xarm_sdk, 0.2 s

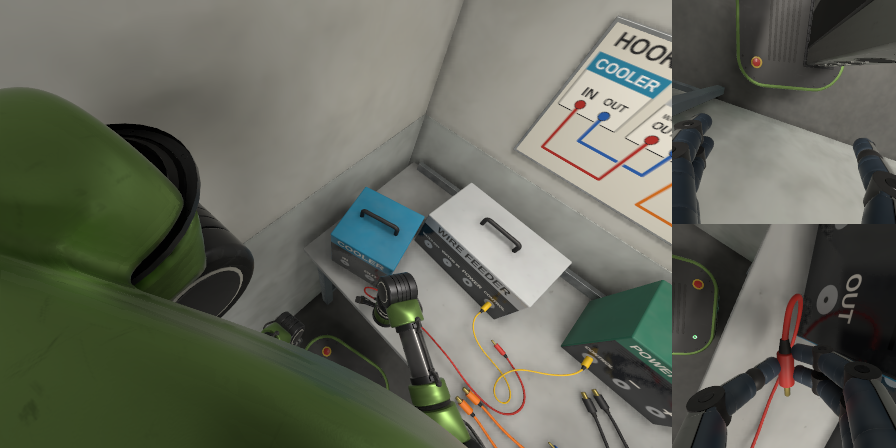R 333 22 959, 37 14 -92, 88 26 40, 9, tips 0 -11 144, 12 15 146, -12 14 147. L 36 216 765, -2 0 -100, -100 0 2, 126, tips 0 75 145, 12 -74 147, -12 -74 147. Base. Head 32 61. Camera 86 36 1829, 41 26 -87, 53 -85 0
right.set_servo_cartesian([333.1, 21.8, 959.1, 156.5, -1.5, 107.4])
right.set_gripper_position(58)
right.move_thumb(0.0, -11.2, 143.8)
right.move_index(11.5, 15.0, 146.1)
right.move_middle(-11.5, 14.0, 146.7)
left.set_servo_cartesian([35.8, 215.7, 764.9, 178.8, -0.2, -90.1])
left.set_gripper_position(850)
left.move_thumb(0.0, 75.2, 145.4)
left.move_index(11.5, -74.1, 146.5)
left.move_middle(-11.5, -74.1, 146.5)
base.move(0.0, 0.0, 0.0)
head.move(32.3, 61.0)

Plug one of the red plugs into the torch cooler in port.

right.set_servo_cartesian([328.6, 54.2, 956.8, 156.7, 0.0, 118.9])
right.set_gripper_position(0)
right.move_thumb(0.0, 15.9, 127.8)
right.move_index(11.5, -9.1, 135.0)
right.move_middle(-11.5, -12.9, 132.8)
left.set_servo_cartesian([35.9, 215.8, 764.9, 178.7, -0.2, -90.1])
